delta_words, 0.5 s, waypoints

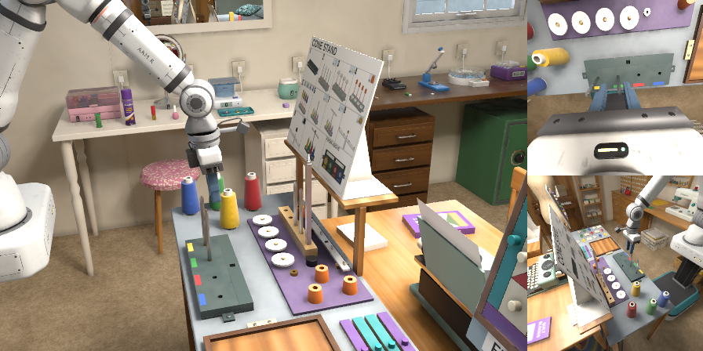R -128 480 1043, 9 100 2, 25 0 -97, 30. Camera 671, -1 39 92, 100 3 0

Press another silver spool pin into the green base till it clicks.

R right 162 up 10 away 104 tipaway 0
